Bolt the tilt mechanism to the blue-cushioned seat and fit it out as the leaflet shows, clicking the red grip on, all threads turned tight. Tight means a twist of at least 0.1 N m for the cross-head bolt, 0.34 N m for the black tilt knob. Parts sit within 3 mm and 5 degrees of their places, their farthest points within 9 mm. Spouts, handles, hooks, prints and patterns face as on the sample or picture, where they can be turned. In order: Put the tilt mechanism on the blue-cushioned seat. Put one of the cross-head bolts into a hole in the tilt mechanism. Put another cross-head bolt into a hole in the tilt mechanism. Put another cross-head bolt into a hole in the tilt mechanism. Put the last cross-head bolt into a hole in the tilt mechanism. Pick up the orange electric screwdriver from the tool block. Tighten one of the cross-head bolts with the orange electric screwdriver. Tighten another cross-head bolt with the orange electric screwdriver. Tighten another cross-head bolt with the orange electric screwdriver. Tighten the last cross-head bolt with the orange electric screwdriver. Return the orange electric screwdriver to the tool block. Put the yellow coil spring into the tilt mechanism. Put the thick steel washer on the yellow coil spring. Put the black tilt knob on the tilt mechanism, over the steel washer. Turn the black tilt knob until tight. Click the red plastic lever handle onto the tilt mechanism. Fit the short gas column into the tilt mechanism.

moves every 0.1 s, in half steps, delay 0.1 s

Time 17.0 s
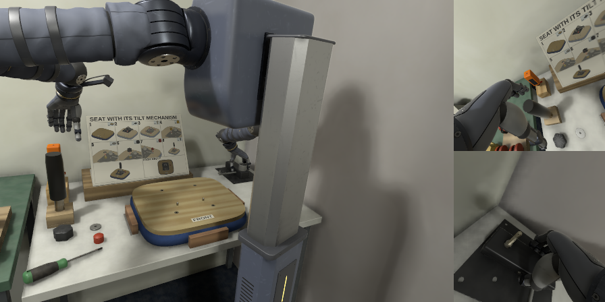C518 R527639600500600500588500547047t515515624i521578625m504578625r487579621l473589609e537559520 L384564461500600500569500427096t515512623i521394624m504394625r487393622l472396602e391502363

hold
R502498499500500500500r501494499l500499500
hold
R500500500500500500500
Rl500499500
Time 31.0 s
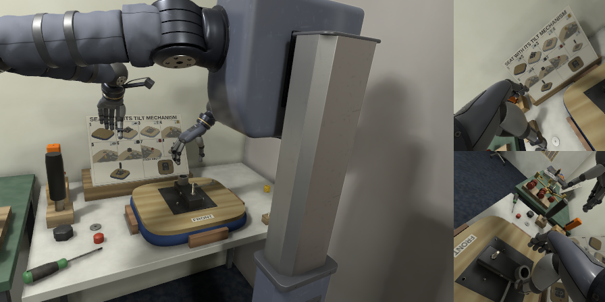C518 R473592495500600500413500451074t515502624i521591625m504591626r488592621l473594608e568557495 L414564476500600500546500411096t515512623i521394624m504394625r487393622l472396602e394503380

hold
hold
hold
hold
Rt500499501i500501501m500501500r500499500
Rt500495501i501506501m500504500r499489500l500495502
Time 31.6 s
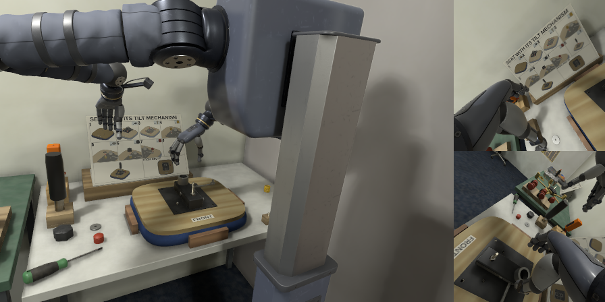C518 R472592494500600500413500451074t515502624i521591625m504591626r488592621l473594608e567557495 L413565475500600500547500412096t515512623i521394624m504394625r487393622l472396602e395503379

Rt500490500i502510500m501509500r500463486l503473502
Rt500488499i502509499m502513500r502451461l507448484
Rt500491498i502508498m502511499r503463452l506451460
Ri501505499r502485460l505476453
Rm501503500l501497468
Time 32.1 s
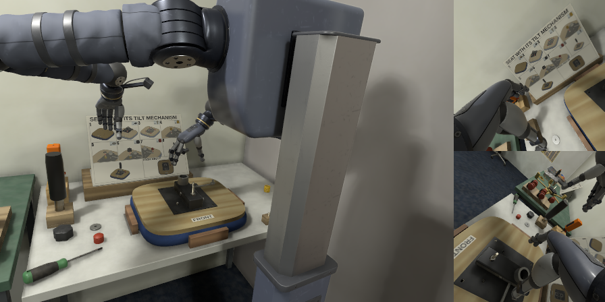C518 R472592494500600500413500451096t515488623i524604625m506605625r490541579l480538582e567557495 L413565475500600500547500412096t515512623i521394624m504394625r487393622l472396602e395503379

Rl499502487
Rr500500498l500500496
Rl500500498
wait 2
L499500502
L492504504
L481510510
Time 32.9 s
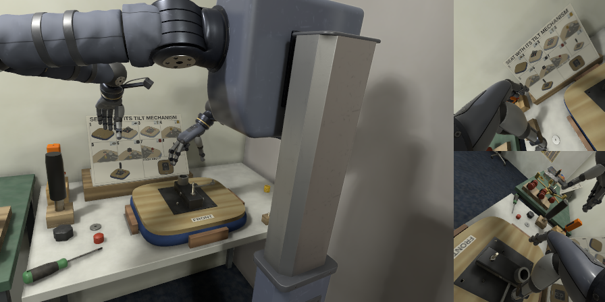C518 R472592494500600500413500451096t515488623i524606624m507607626r490541566l479539560e567557495 L413565475500600500547500412096t515512623i521394624m504394625r487393622l472396602e395503379

L462520521
L444528529
L436530533
L439530533
L457522524
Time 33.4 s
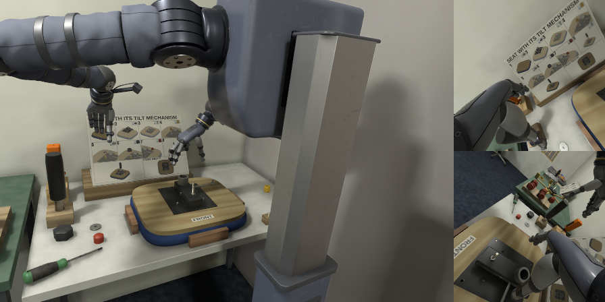C518 R472592494500600500413500451096t515488623i524606624m507607626r490541566l479539560e567557495 L402570481500600500547499412096t515512623i521394624m504394625r487393622l472396602e394505382

L474512512
L491504505
L499500502
hold
hold
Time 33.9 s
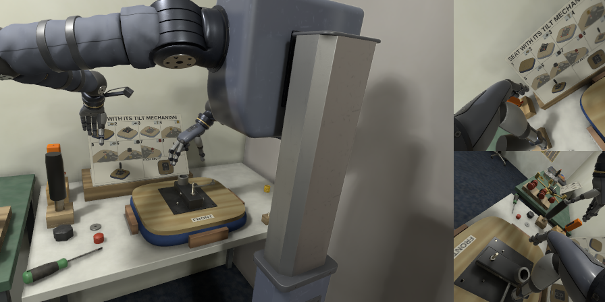C518 R472592494500600500413500451096t515488623i524606624m507607626r490541566l479539560e567557495 L395574485500600500547500412096t515512623i521394624m504394625r487393622l472396602e394506385

hold
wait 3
R500500500500502500500
R500502500499506502500
R503504500497514500500e507516480
R506506499496526502500e511526465
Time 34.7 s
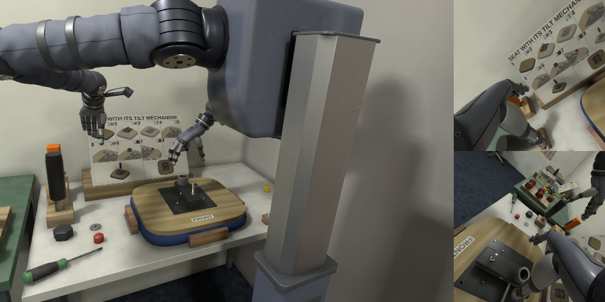C518 R472593495500600499411499454096t515488623i524606624m507607626r490541566l479539560e568557494 L395574485500600500547500412096t515512623i521394624m504394625r487393622l472396602e394506385

R509506502495534503500e518530453
R516510508493544502500e523534444
R524514515492552501500e528536432
R536518522490560502500e533536423
R553520531489568501500e538534414
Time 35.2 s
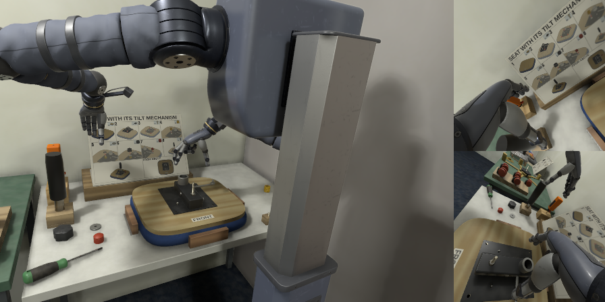C518 R476595497496600493400496493096t515488623i524606624m507607626r490541566l479539560e573566480 L395574485500600500547500412096t515512623i521394624m504394625r487393622l472396602e394506385

R570524538490574499500e540530405
R588528542493578496500e541522401
R608532543494580495500e542512400
R623532540496580492500e542504400
R635530534498576490500e541498404
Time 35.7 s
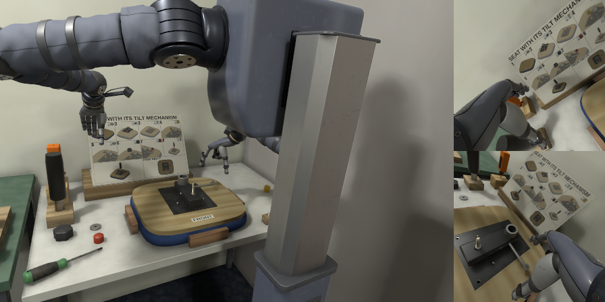C518 R500603507491599489421500562096t515488623i524606624m507607626r490541566l479539560e584573454 L395574485500600500547500412096t515512623i521394624m504394625r487393622l472396602e394506385

R640524528502572488500e539492410
R638518521505564488500e534486419
R629512514507556488500e530484429
R613506505507546488500e525484442
R590500502506534489500e517486454
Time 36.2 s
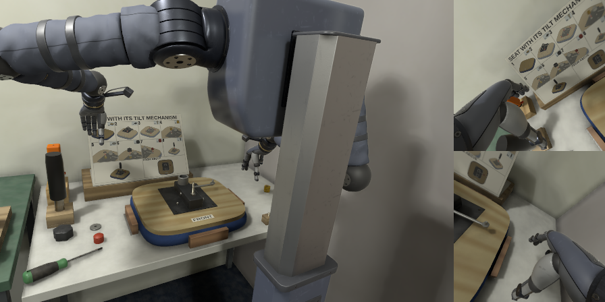C518 R537608514495600496472502596096t515488623i524606624m507607626r490541566l479539560e595570431 L395574485500600500547500412096t515512623i521394624m504394625r487393622l472396602e394506385

R561498501505522491500e511490471
R533498501502512494500e504494485
Re499498494
hold
R498502499501500498500
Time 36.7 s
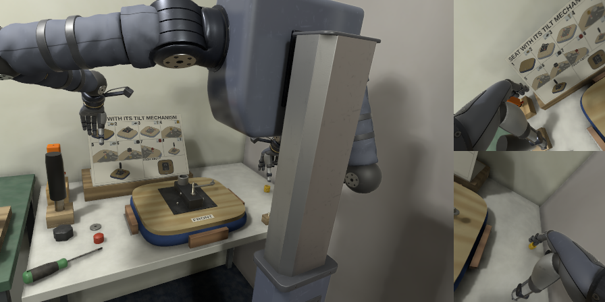C518 R549608514500600500487500599096t515488623i524606624m507607626r490541566l479539560e598568424 L395574485500600500547500412096t515512623i521394624m504394625r487393622l472396602e394506385

hold
hold
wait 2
R501500498t500502501i500498501m500499500
R502504491t500515502i500488501m500490500e514496499
R504510480t500517502i500486501m500488500e526490493
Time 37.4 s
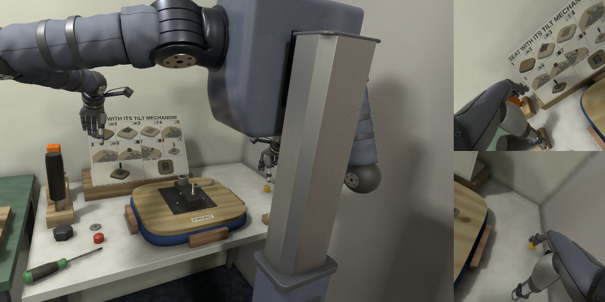C518 R549608514500600500487500599096t515488623i524606624m507607626r490541566l479539560e597568423 L395574485500600500547500412096t515512623i521394624m504394625r487393622l472396602e394506385

R506520461i500488500m500489500e542480483
R509530442t500509500i500490500m500489500e553472474
R512540426t500509499i500488500m500488500e555464465
R512546417t500511500i500489500m500488500e546458455
R512544419t500510500i500489500m500488500e526460446
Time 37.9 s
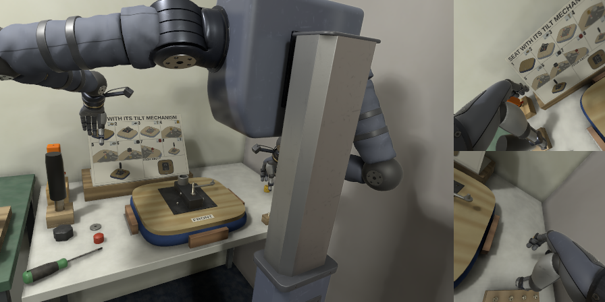C518 R551615501500600500487500599064t515508625i524585626m507589626r490541566l479539560e609561418 L395574485500600500547500412096t515512623i521394624m504394625r487393622l472396602e394506385

R509538430t500510500i500488500m500488500e520468457
R507536448t500509500i500487500m500488500e521478481
R506534468t500509500i500488500m500487500e512488492
R503526487t500510500i500494500m500489500
R501518496t500504500i500496500m500494500
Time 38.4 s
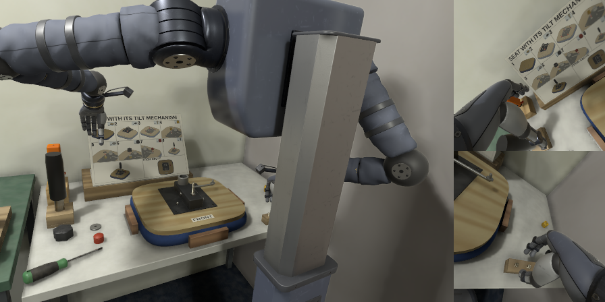C518 R553625485500600500487500599030t515523625i524567626m507570626r490541566l479539560e615554409 L395574485500600500547500412096t515512623i521394624m504394625r487393622l472396602e394506385

R500510500t500505500m500497500
Rt500503499i500497499m500498499r500500499
Rt500509497i499495498m500495498r500500498l500500498
Rt500502500i499500500m500499500r500499500l501500500
Ri500502501m500501501r500500501l501500500
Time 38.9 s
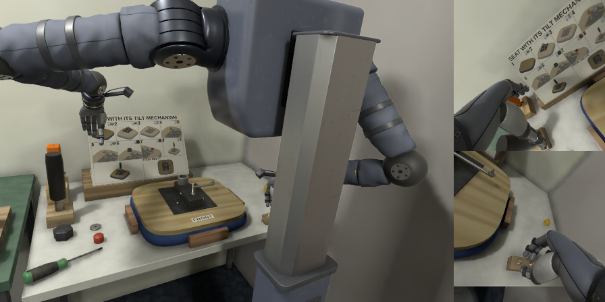C518 R553628484500600500487500599014t515532624i524561625m507562625r490541566l479539559e614554409 L395574485500600500547500412096t515512623i521394624m504394625r487393622l472396602e394506385

Rr500500501l500500501
Rm500501500
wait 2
R497514500
R496526499
R496526499
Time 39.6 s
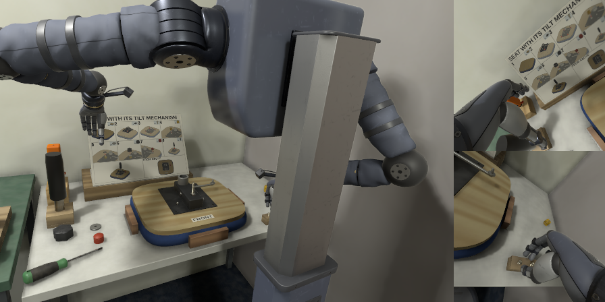C518 R553629484500600500487500599016t515531625i524563626m507562625r490540566l478539560e613554409 L395574485500600500547500412096t515512623i521394624m504394625r487393622l472396602e394506385

R498522499
R498520499e501506508
R500518500e506506515
R502510501
R500504500
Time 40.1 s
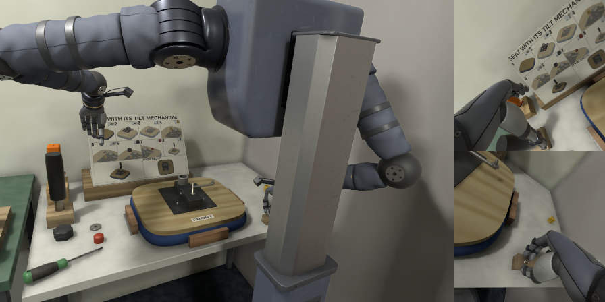C518 R552635484500600500487500599016t515531625i524563626m507562625r490540566l478539560e612556410 L395574485500600500547500412096t515512623i521394624m504394625r487393622l472396602e394506385

hold
hold
R501500498
R501498498
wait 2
Rt500505500i500495500m500496500
Rt500506500i500494500m500495500
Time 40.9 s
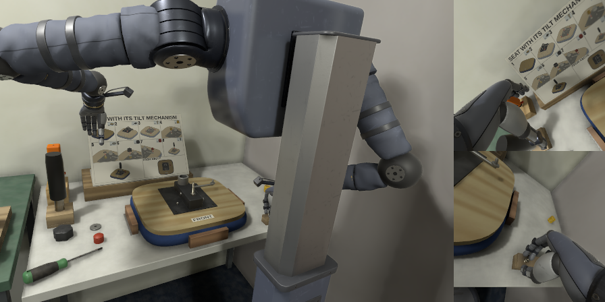C518 R552635484500600500487500599016t515531625i524563626m507562625r490540566l478539560e612556411 L395574485500600500547500412096t515512623i521394624m504394625r487393622l472396602e394506385

Rt500506500i500493500m500495500
Rt500506500i500493500m500495500
Rt500506500i500493500m500495500
Rt500503499i499497499m500499500
Rt501506498i499497498m499499499r500500498l500500498
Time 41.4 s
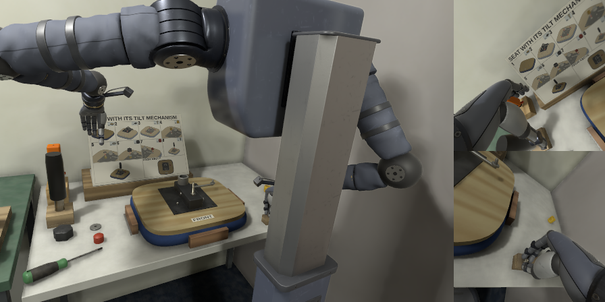C518 R552635484500600500487500599003t515537625i524555627m507556626r490540566l478539560e612556411 L395574485500600500547500412096t515512623i521394624m504394625r487393622l472396602e394506385

Ri499498498r500500497
Rt501506498i500500499l501500497
Rt501505498i500502499m500497498r500500497
hold
R500498500i500500498r500501498l500501498
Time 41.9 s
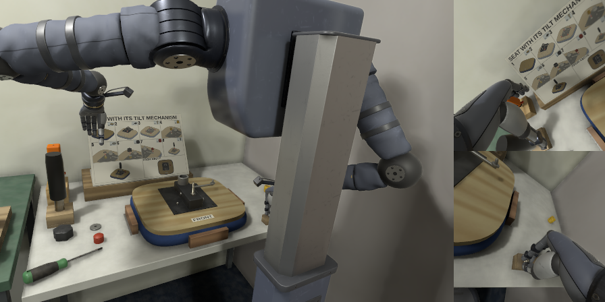C518 R552635484500600500487500599002t515538625i524553627m506557626r490540563l479539557e612556411 L395574485500600500547500412096t515512623i521394624m504394625r487393622l472396602e394506385

R499490502
R497476500i499497499m500499500
R487452503500496500500
R471432507500492500500
R447430511500486500500
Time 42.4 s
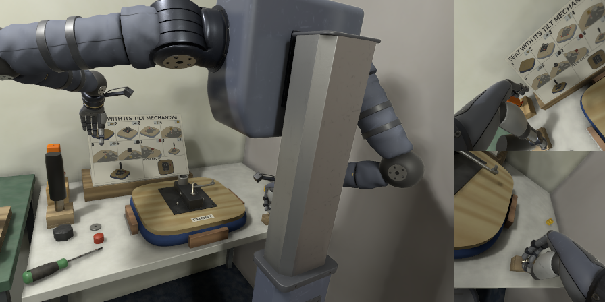C518 R551630484500600500486500599002t515539624i524555626m506557625r490541561l479540555e614555410 L395574485500600500547500412096t515512623i521394624m504394625r487393622l472396602e394506385

R425438515499478502500t500503499m500497499r500500499e486530545
R410454521500474500500e471542559
R400468523500472500500
R396476522500470500500
R394478521499470502500e438540571
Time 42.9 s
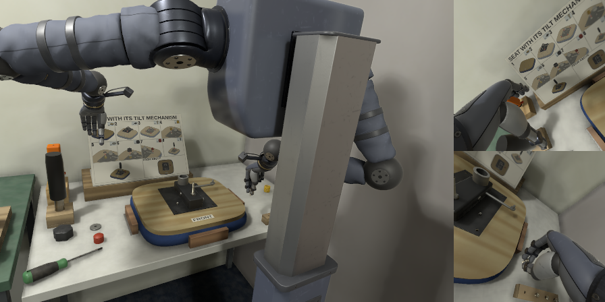C518 R530615489500600500466500594002t515538624i524555625m506556625r490541560l479540555e607564422 L395574485500600500547500412096t515512623i521394624m504394625r487393622l472396602e394506385

R394478521499470502500e445534595
R396478522500470500500e444526602
R397480524500470500500e440516606
R394478521499470502500e438506612 L500500500
R396478522499470502500e435498610
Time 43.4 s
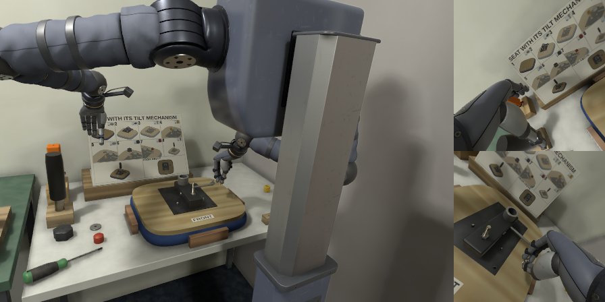C518 R501609495501600500440500580002t515538624i524555625m506556625r490541560l479540555e590572447 L395574485500600500547500412096t515512623i521394624m504394625r487393622l472396602e394506385

R396478522499472502500e430486609
R396478522499472502500e423480589
R396478522499470502500e418478564
R394482521499470502500
R397490521500472503500
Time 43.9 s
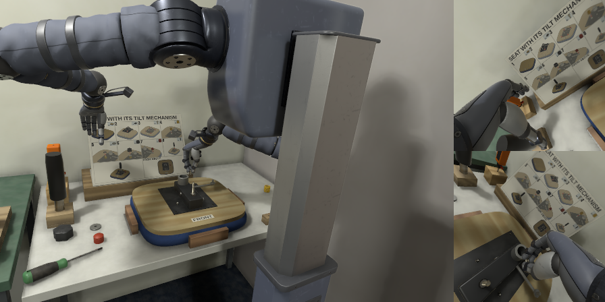C518 R471603501501600500420501560002t515538624i524555625m506556625r490541560l479540555e569569473 L395574485500600500547500412096t515512623i521394624m504394625r487393622l472396602e394506385

R405506520500474503500
R418526517499476502500
R441550511499482502500e450476516
R464568506500490503500e471480520
R485568503t499504499e486482523
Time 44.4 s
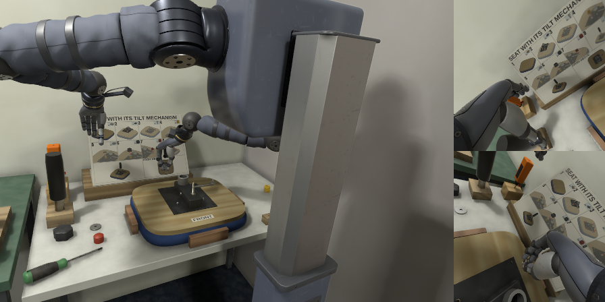C518 R448607506501600500408501540002t515538624i524555625m506556625r490541560l479540555e548561482 L395574485500600500547500412096t515512623i521394624m504394625r487393622l472396602e394506385

R496560502e494490513
R502544501e496496505
R501524498e499498502
R501510498e500498503
Re502500501
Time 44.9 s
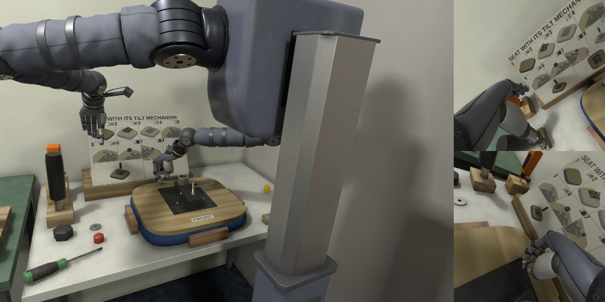C518 R445621507500600500408500539002t514538624i524554625m506556625r490541560l479540555e546557485 L395574485500600500547500412096t515512623i521394624m504394625r487393622l472396602e394506385

hold
hold
hold
R500506500
R501514498
R501514498
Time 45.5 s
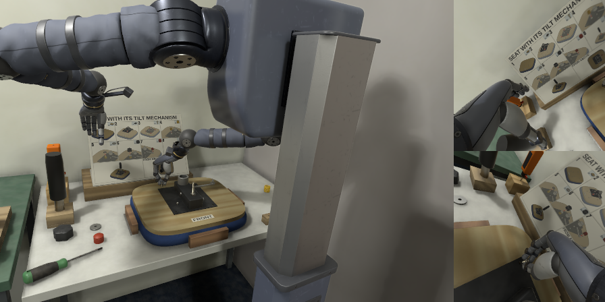C518 R445622506500600500408500539002t514538624i524554625m506556625r490541560l479540555e546557485 L395574485500600500547500412096t515512623i521394624m504394625r487393622l472396602e394506385

R500512500e498496506
R498510499e497492510
R500508500e498494509
hold
hold
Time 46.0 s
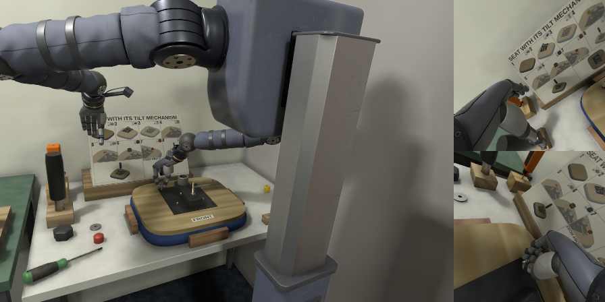C518 R445625506500600500408500539002t514538624i524554625m506556626r490541560l479540555e545557486 L395574485500600500547500412096t515512623i521394624m504394625r487393622l472396602e394506385

hold
R502502501
hold
R500502500
R498502499
hold
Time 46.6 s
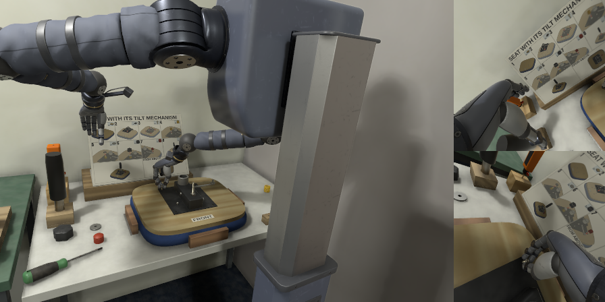C518 R445626506500600500408500539002t514538624i524554625m506556626r490541560l479540555e545557486 L395574485500600500547500412096t515512623i521394624m504394625r487393622l472396602e394506385

R501502498
hold
hold
hold
R500502500
R500506500
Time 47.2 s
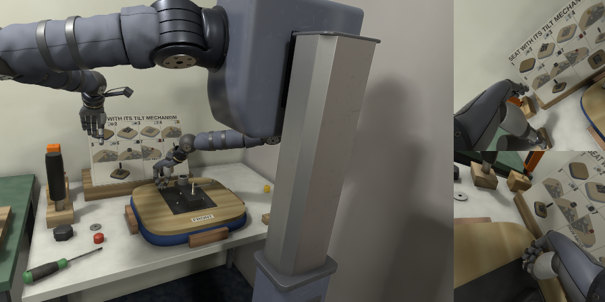C518 R445626506500600500408500539002t514538624i524554625m506556626r490541560l479540555e545557486 L395574485500600500547500412096t515512623i521394624m504394625r487393622l472396602e394506385

R500506500e496494507
hold
hold
R500500500
hold
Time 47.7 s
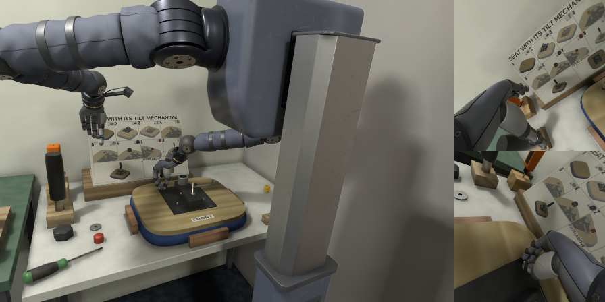C518 R445627506500600500408500539002t514538624i524554625m506556625r490541560l479540555e544556487 L395574485500600500547500412096t515512623i521394624m504394625r487393622l472396602e394506385

Rt501503499i500499500m500498499
Rt500501500m500499500
Rt500499500i500501500m500501500
Rt500498500i500502500m500503500
Rt500496500i500504500m500504500
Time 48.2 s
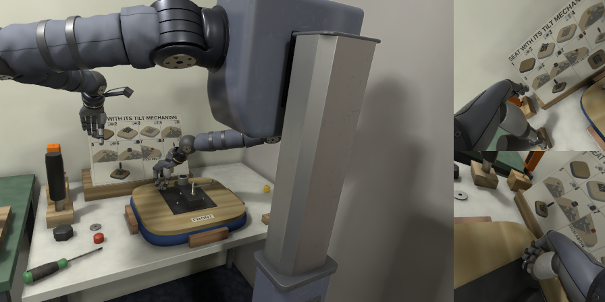C518 R445627506500600500408500539003t514537625i524555626m506556626r490541560l479540555e544556487 L395574485500600500547500412096t515512623i521394624m504394625r487393622l472396602e394506385

Rt500495500i500505500m500505500
Rt500494500i500506500m500504500r500500502l500500502
Rt501494500r500500503
hold
Rr500500502l500500502
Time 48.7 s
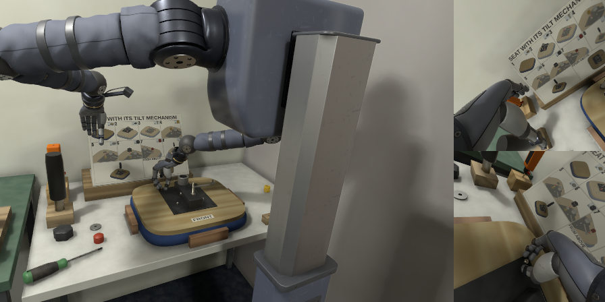C518 R445627506500600500408500539016t514531624i524562626m506562625r490541562l478540556e544556487 L395574485500600500547500412096t515512623i521394624m504394625r487393622l472396602e394506385

R500498500r500500502
R500490500t500501500
R502478501t500502500r500500502l500500501
R502460501
R502444501
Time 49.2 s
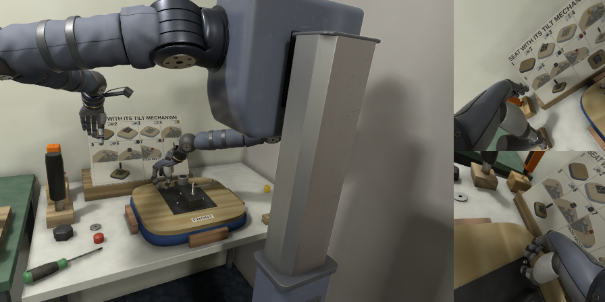C518 R445625506500600500408500539018t515530624i524562626m506563625r490541565l478540558e545556488 L395574485500600500547500412096t515512623i521394624m504394625r487393622l472396602e394506385

R500436500l501499501
R500440500
R500458500
R500476500
R500488500
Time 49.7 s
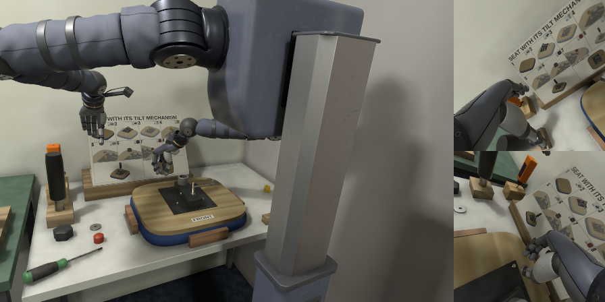C518 R445610506500600500408500539017t515531624i524562626m506563625r490541566l479539560e548554492 L395574485500600500547500412096t515512623i521394624m504394625r487393622l472396602e394506385

hold
hold
hold
R500496500e499492504 L500494500
R500484500e499478504 L500482500e499478502
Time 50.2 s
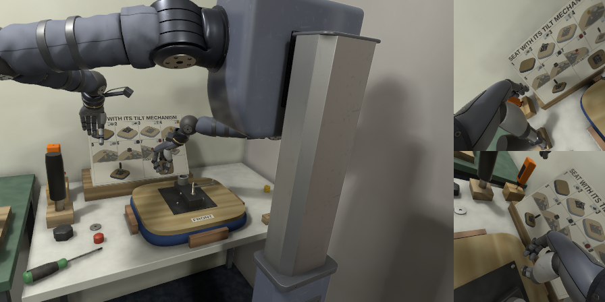C518 R445609506500600500408500539017t515531624i524562626m506563625r490541566l479539560e548554492 L395574485500600500547500412096t515512623i521394624m504394625r487393622l472396602e394506385

R500468500e502466501 L500466500e499462502
R501454498e502460501 L503454500e500458500
R501448498e502458501 L503450500e500458497
R501452498e502458501 L501454498e501458498
R500462500e500458500 L500462500e500460500
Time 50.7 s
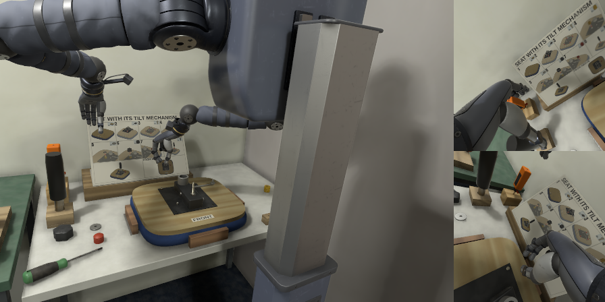C518 R445597506500600500408500539017t515531624i524562626m506563625r490541566l479539560e548545493 L395563485500600500547500412096t515512623i521394624m504394625r487393622l472396602e394497385

R500474500e498462496 L500474500e500464503
L500488500
hold
hold
hold
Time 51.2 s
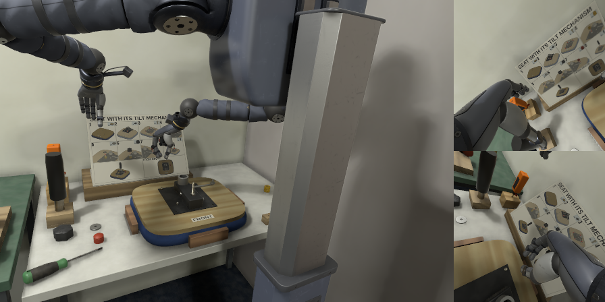C518 R445593506500600500408500539017t515531624i524562626m506563625r490541566l479539560e548538493 L395558485500600500547500412096t515512623i521394624m504394625r487393622l472396602e394490385

hold
R508500499500504500500
R518502500500508500500
R532508496500516500500
R545510493500524500500
R559514492500530500500
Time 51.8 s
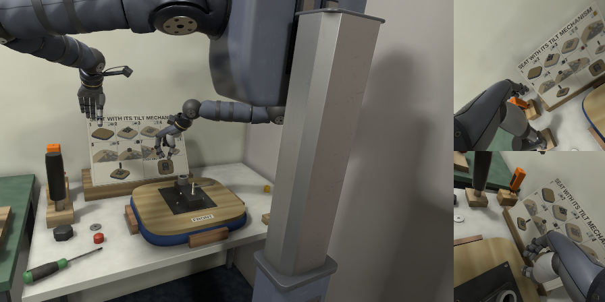C518 R449594506500600500411500545017t515531624i524563626m506563626r490541566l479539560e552540492 L395558485500600500547500412096t515512623i521394624m504394625r487393622l472396602e394490385

R567516491500534500500
R570518488500536500500
R569518489500536500500
R569518489501534498500
R570518491501536498500e547518469
